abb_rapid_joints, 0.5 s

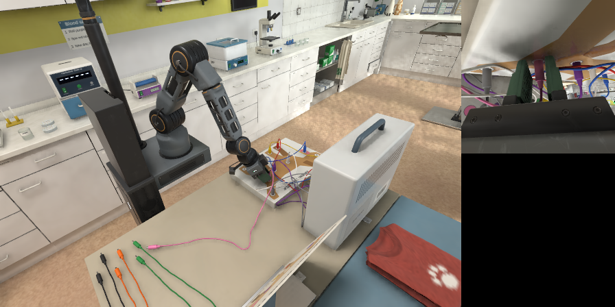R joints 74 30 128 105 18 -136, 236 -399 58, 41 -34 -84, 63 77 0, 21. Torso joints 575. Base. Camera -299 -886 699, 49 65 -58, 75 -65 -8
MoveAbsJ [73.6,29.6,127.6,105.0,18.1,-135.8], vmax, fine, tool0;
g_MoveTo 21.2;
Set_torso [575.0];
Set_base [0.0,0.0,0.0];

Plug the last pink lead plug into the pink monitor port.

MoveAbsJ [74.1,24.3,129.2,93.1,17.7,-123.9], vmax, fine, tool0;
g_MoveTo 26.5;
